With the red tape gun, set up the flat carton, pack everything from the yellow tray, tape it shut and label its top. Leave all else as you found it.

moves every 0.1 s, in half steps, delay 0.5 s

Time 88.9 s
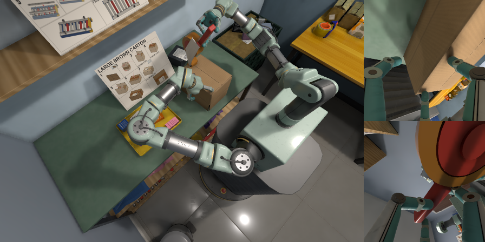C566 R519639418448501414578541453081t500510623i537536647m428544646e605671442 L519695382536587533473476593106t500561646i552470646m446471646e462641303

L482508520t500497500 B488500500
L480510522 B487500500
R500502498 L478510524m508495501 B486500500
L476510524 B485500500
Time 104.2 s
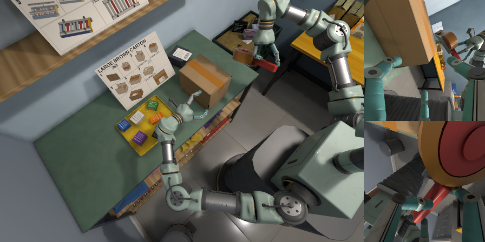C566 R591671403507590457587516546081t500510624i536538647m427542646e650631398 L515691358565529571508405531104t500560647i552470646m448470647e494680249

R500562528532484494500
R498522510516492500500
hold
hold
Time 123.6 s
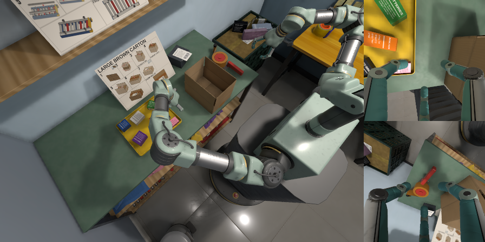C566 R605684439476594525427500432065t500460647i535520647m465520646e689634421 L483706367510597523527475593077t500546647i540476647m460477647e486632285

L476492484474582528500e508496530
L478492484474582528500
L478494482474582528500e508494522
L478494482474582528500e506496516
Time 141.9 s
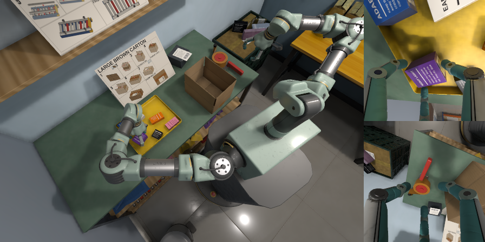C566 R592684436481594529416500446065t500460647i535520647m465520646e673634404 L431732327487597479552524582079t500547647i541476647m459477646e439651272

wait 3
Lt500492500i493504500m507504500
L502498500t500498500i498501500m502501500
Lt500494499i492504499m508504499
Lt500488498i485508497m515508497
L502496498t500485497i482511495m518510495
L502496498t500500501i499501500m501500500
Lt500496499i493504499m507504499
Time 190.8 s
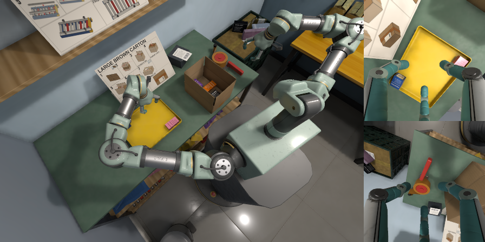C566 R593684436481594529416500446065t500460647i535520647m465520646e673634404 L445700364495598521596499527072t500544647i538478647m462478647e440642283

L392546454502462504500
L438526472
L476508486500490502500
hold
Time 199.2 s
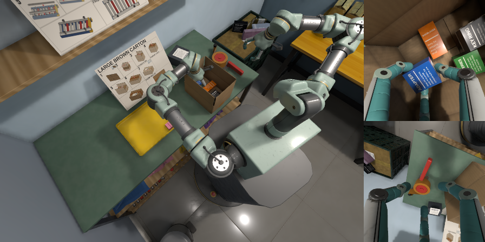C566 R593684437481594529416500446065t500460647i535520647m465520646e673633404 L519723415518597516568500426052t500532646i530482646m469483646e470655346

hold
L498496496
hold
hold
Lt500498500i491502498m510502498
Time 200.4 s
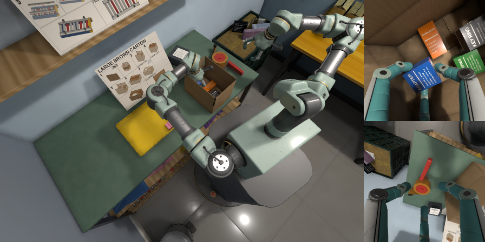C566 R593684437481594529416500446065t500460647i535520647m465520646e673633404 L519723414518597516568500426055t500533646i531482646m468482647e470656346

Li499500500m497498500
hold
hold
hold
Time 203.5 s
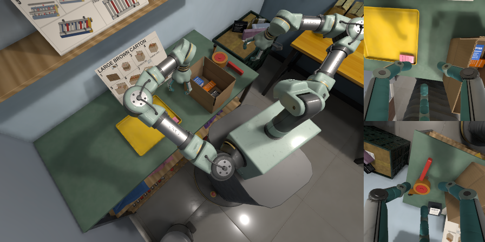C566 R593684436481594529416500446065t500460647i535520647m465520646e673634404 L491685377488599495513506599061t500539646i533481646m467481647e460624321

L474570446502370492500
L474572446504370494500
L476570446504370494500
L476572446506372496500
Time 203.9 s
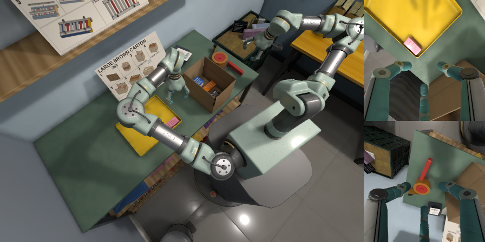C566 R593684436481594529416500446065t500460647i535520647m465520646e673634404 L486692368497599488449509585061t500539646i533481646m467481647e452633314

L476570446506372496500
L478572446508372496500
L480566448506376496500
L486548462506408498500
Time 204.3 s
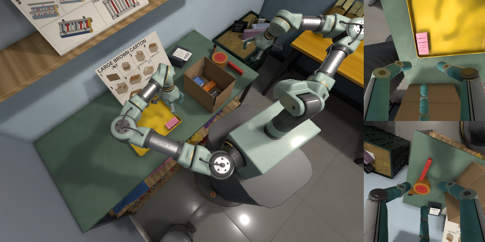C566 R593684436481594529416500446065t500460647i535520647m465520646e673634404 L482703361509599491407511534061t500539646i533481646m467481647e444646304

L492526476
L498510490502476500500
hold
hold
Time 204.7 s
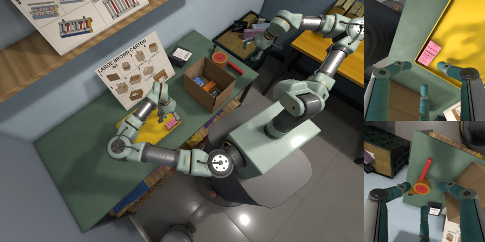C566 R593684436481594529416500446065t500460647i535520647m465520646e673634404 L479714353513599503406513469061t500539646i533481646m467481647e439659289

L500498498
L502500500500500498500
L516506516508500490500
L532516534516500482500
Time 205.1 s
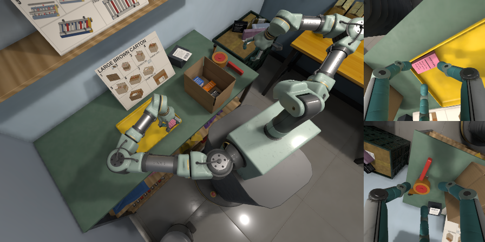C566 R592684436481594529416500446065t500460647i535520647m465520646e673634404 L477721349511599510425515435061t500539646i533481646m467481647e438665280

L540522542520500478500
L536526540520500478500
L526524528
L514522514
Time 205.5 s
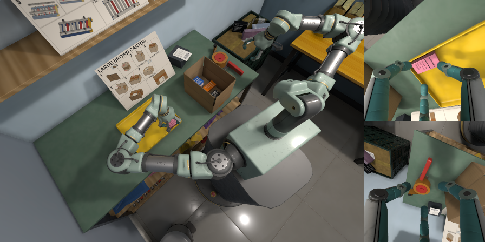C566 R593684436481594529416500446065t500460647i535520647m465520646e673634404 L477721349512599510426516434061t500539646i533481646m467481647e438665280

L506522504
L502520500
L502514498
L500508498
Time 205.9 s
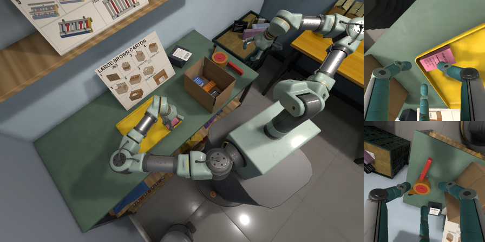C566 R593684436481594529416500446065t500460647i535520647m465520646e673634404 L482724355522596519429529436061t500539646i533481646m467481647e438670281

L498504502
L494504506
L490504510
L488504512
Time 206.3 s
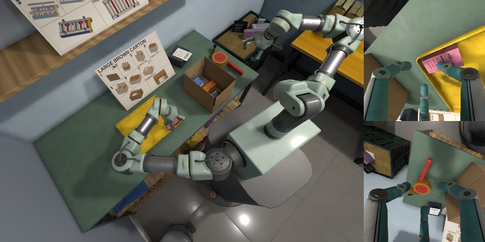C566 R593684436481594529416500446065t500460647i535520647m465520646e673634404 L484728357524595521429532437061t500538646i533481646m467481647e438674281

L486502514t500503501
L486502514t500505502
L486502512
L488502512t500506502
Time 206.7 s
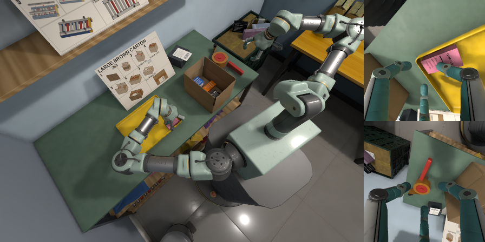C566 R593684436481594529416500446065t500460647i535520647m465520646e673634404 L483728357524595521429532437060t500536646i533481646m467481647e438674281

L490502508
Lt500507501
L496492502
L496482498
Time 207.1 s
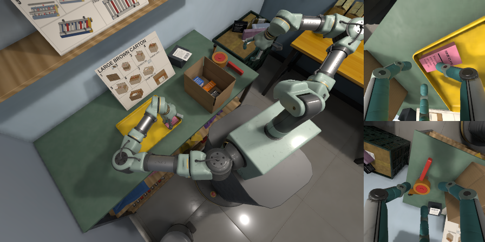C566 R593684436481594529416500446065t500460647i535520647m465520646e673634404 L481728360524595521430532437059t500536646i533481646m467481647e439674282

L486472486496500504500t500507501
L474464470490500510500t500502501
L462464456484498518500t500497500
L456468450482498522500
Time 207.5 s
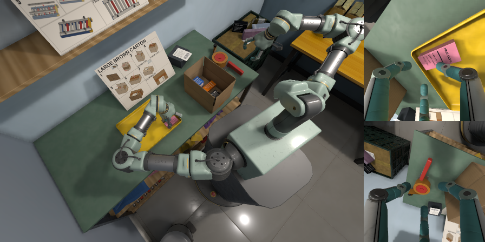C566 R593684436481594529416500446065t500460647i535520647m465520646e673634404 L480728361524595521430532437060t500537646i533481646m467481647e439674284

L460476458484498518500t500496499
L470482468488498514500
hold
hold
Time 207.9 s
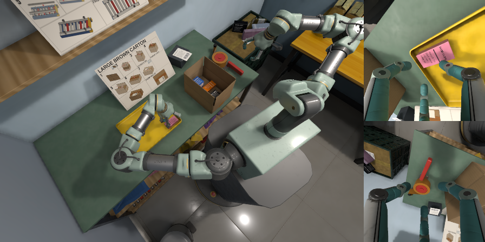C566 R592684436481594529416500446065t500460647i535520647m465520646e673634404 L477725359522596518429528436064t500543648i533481646m467481647e438672283

hold
hold
hold
hold
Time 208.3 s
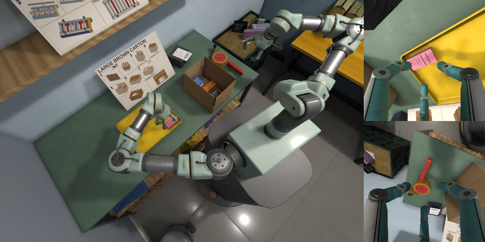C566 R593684436481594529416500446065t500460647i535520647m465520646e673634404 L471721353512599511427517433061t500539647i533481646m467481647e438666281

hold
hold
L502498500
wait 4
L524506510508500492500
L546514524514500484500
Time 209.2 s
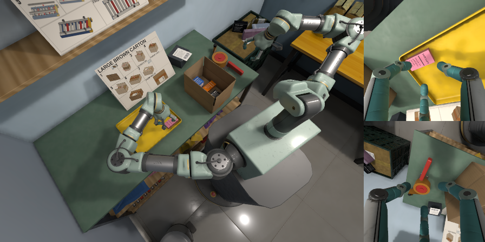C566 R593684436481594529416500446065t500460647i535520647m465520646e673634404 L471721352511599510427515433061t500538647i533481646m467481647e438666281

L564520534520500478500
L566522538520500478500e502536512
L550522528516500482500
L532522516
L514524504
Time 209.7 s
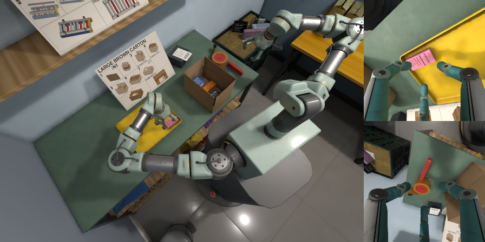C566 R593684436481594529416500446065t500460647i535520647m465520646e673634404 L472721353513599512428517433061t500538647i533481646m467481647e438666281

L506522500
L502518498
hold
L496506502
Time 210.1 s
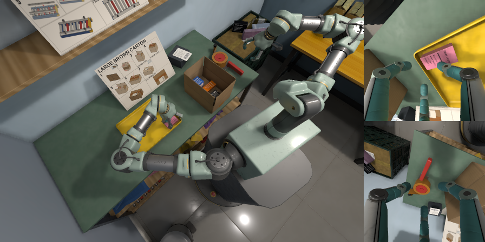C566 R593684436481594529416500446065t500460647i535520647m465520646e673634404 L481725359523595520430531435061t500538647i533481646m467481647e438671283

L492504506t500502501
L490504512t500503501
L486504514t500504501
L488504512t500505501
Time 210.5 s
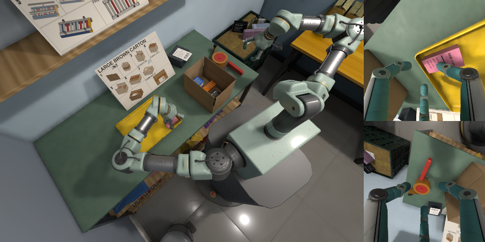C566 R593684436481594529416500446065t500460647i535520647m465520646e673634404 L482728359524595522431533436060t500537646i533481646m467481647e438674282

L490502506t500506502
L494494502t500507502
L494484498
L486474488498502506500t500508502
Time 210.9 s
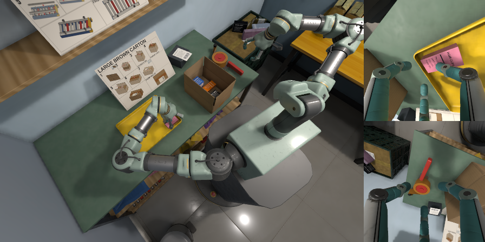C566 R593684436481594529416500446065t500460647i535520647m465520646e672634404 L482728360524595521431532436059t500535646i533481646m467481647e438674283

L474466474492502510500
L462462460486504518500t500499500
L454464452480504522500t500496499
L460472458482502520500
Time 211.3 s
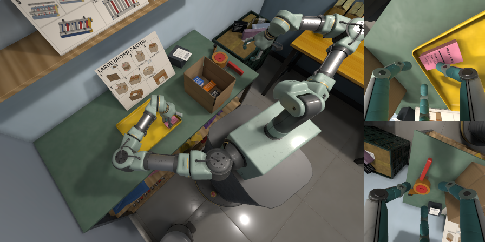C566 R593684436481594529416500446065t500460647i535520647m465520646e672634404 L480728361524595521431532436059t500536646i533481646m467481647e439674284

L470482468486502514500
L482490482
hold
hold
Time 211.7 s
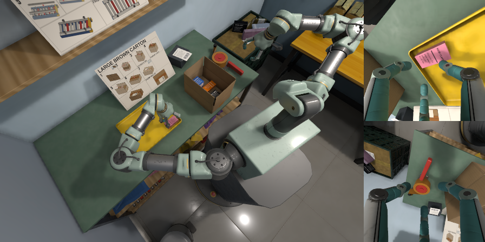C566 R592684436481594529416500446065t500460647i535520647m465520646e673634404 L476724358519597517428526435063t500542648i533481646m467481647e438670283

L500496498
hold
hold
L504524494
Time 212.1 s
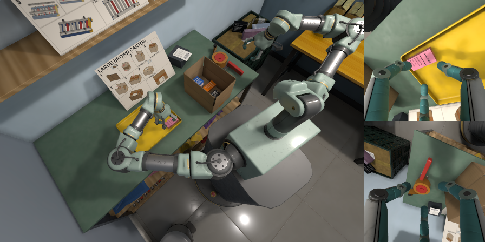C566 R593684436481594529416500446065t500460647i535520647m465520646e673634404 L471721353512599510426516435061t500539647i533481646m467481647e438666282

L506550492
L506562490
L504556492
L502542496
L500532498
L498522500
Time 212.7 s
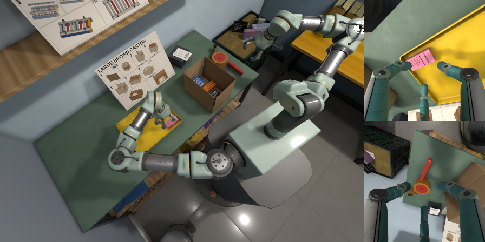C566 R593684436481594529416500446065t500460647i535520647m465520646e673634404 L471721353512599510426515435061t500539647i533481646m467481647e438665282

L496514502
L494510506
L494510506
L494508508
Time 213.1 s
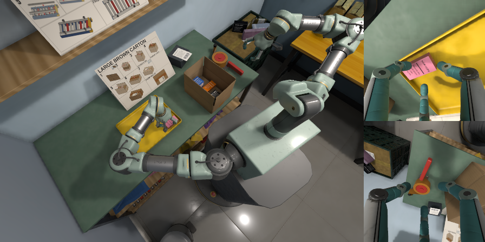C566 R592684436481594529416500446065t500460647i535520647m465520646e673634404 L472730352512599509426515435061t500539647i533481646m467481647e438670281

L494506506
L498502502
L502500496
hold
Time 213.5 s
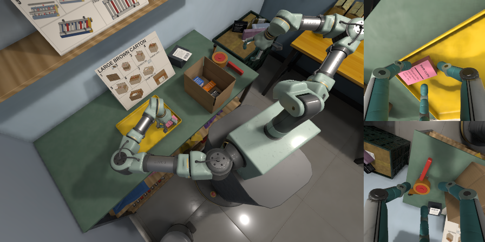C566 R593684436481594529416500446065t500460647i535520647m465520646e673634404 L471734352512599510426515435061t500539647i534481646m467481647e438672281

hold
hold
hold
Lt500495500i497502500m504502500
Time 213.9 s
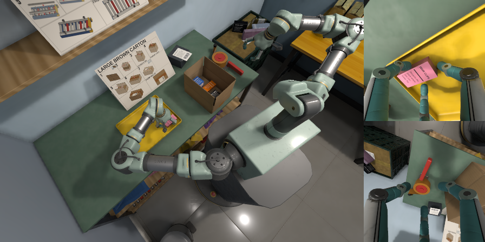C566 R593684436481594529416500446065t500460647i535520647m465520646e673634404 L470735354512599510426515435061t500539647i534481646m467481647e438672282

Lt500488500i490506500m510506500
Li490506500
Lt500497499i496502499m504503499
Lt500493497i491505497m509505496
Lt500488495i485508494m515508493
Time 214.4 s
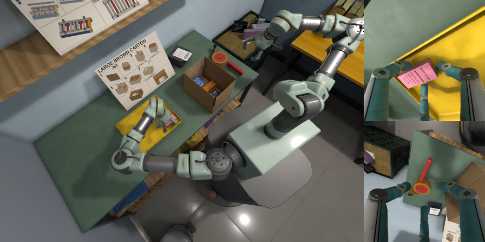C566 R593684436481594529416500446065t500460647i535520647m465520646e673634404 L470735353512599510426515435061t500539647i534481646m467481647e438673282

Lt500487495i484509493m516509493
Lt500489496m515508494
Li483508493m515506494
Lt500495499i483506494m516503495
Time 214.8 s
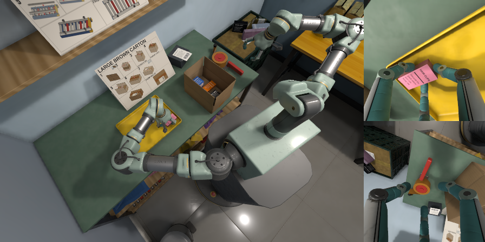C566 R593684436481594529416500446065t500460647i535520647m465520646e673634404 L470735353512599510426515435045t500530647i527485647m474485647e438673282

Li482505494
Lm516502495
Lm517502494
L500492498t500496498
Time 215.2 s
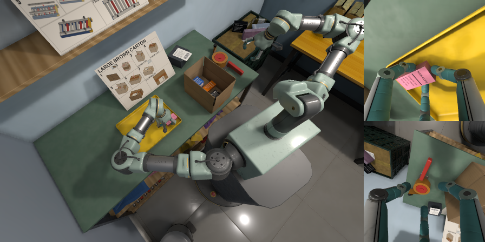C566 R593684436481594529416500446065t500460647i535520647m465520646e673634404 L470735353512599510426515435037t500523644i526488645m476489645e438673282

L500468498i481505493
L504434500500502500500m517502494
L518396510502514500500e498442522
L534368522500530500500t500497499i482504493m518502494e502428546
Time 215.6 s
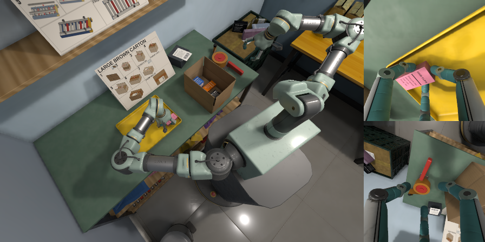C566 R593684436481594529416500446065t500460647i535520647m465520646e673634404 L470735353512599510426515435037t500523645i526487645m476489645e438673282

L556354534500548500500t500497499i484506494m514506494e508414570
L570348544500562500500e516412590
L580350550500570500500t500498499
L584350554500574500500
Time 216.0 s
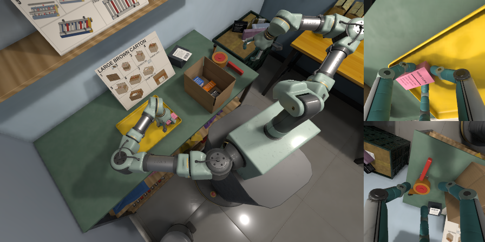C566 R592684436481594529416500446065t500460647i535520647m465520646e673634404 L470732353512599510426515435036t500522644i526487646m476488645e438671282

L586352554500574500500i485504495
L588358556500574500500
L598382564500574500500
L610410574500574500500
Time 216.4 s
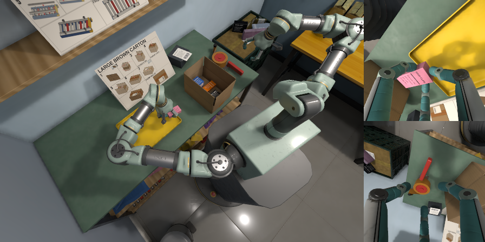C566 R592684436481594529416500446065t500460647i535520647m465520646e673634404 L477712358513599508414515451033t500519643i526489645m475490645e439659290

L624446586500574500500
L634472595500574500500
L640488601502574498500
L644496601502574498500
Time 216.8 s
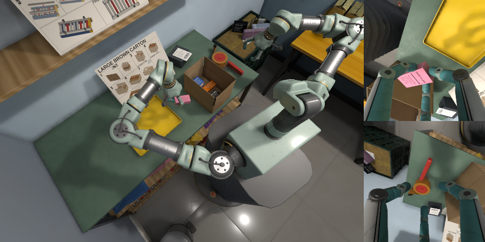C566 R593684436481594529416500446065t500460647i535520647m465520646e673634404 L490689366515599502402515487033t500519643i526490645m475491645e445644306

L640502599502574498500
L632512593502572500500
L606542572502556500500m515502495
L576580548502538500500
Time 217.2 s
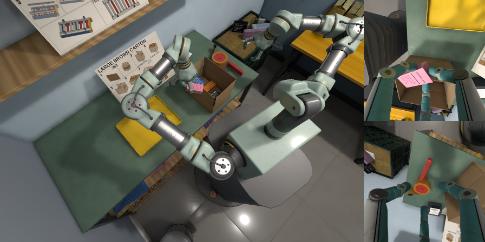C566 R593684436481594529416500446065t500460647i535520647m465520646e673634404 L507678379514599495405515526033t500519643i526490645m475491645e458633326

L546614520
L530634500
L526640484
L528638478
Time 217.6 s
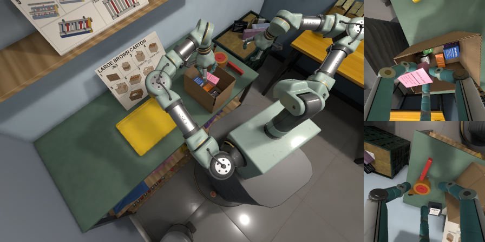C566 R593684437481594529416500446065t500460647i535520647m465520646e673633404 L529678394512599490422516560033t500519643i526490645m475491645e479630345

L524626478m516502495
L516612484
L508586490
L502562494
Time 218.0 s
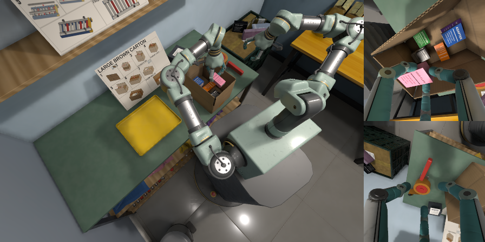C566 R593684437481594529416500446065t500460647i535520647m465520646e672633404 L539693401510599488433516572033t500519643i526490645m475491645e487638354

L500534496
hold
hold
Li484503495
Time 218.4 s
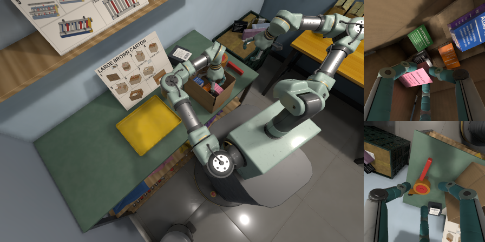C566 R593684436481594529416500446065t500460647i535520647m465520646e673633404 L542713398510599488433515573033t500519643i526490645m475491645e485652356

hold
hold
hold
Li484502495
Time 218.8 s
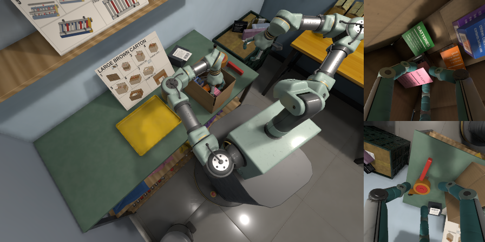C566 R593684437481594529416500446065t500460647i535520647m465520646e673633404 L543721398510599488433516573033t500519643i526490645m476491645e485657356

L498500496
hold
hold
hold
Li488503496m511503496
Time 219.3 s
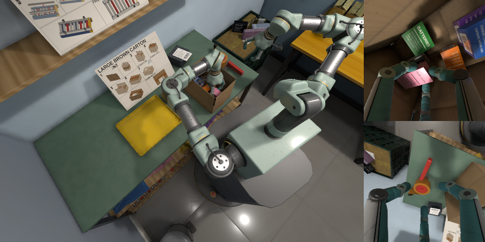C566 R593684437481594529416500446065t500460647i535520647m465520646e673633404 L543722398510599488433516573033t500519643i526490645m476491645e485657356

Lt500499500i496501499m504501499
Lt500501500i501500500m500499500
Lt500502500i502499500m498498500
Lt500504500i503498500m498498500
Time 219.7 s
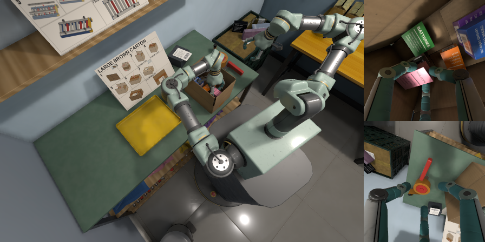C566 R593684437481594529416500446065t500460647i535520647m465520646e673633404 L543722398510599488433516573033t500519643i526490645m475491645e485658356

Lt500505500i503497500m497497500
Lt500510502i504494501m496495501
Lt500510503i501495501m497495501
Lt500509503m498495501
Li500498501
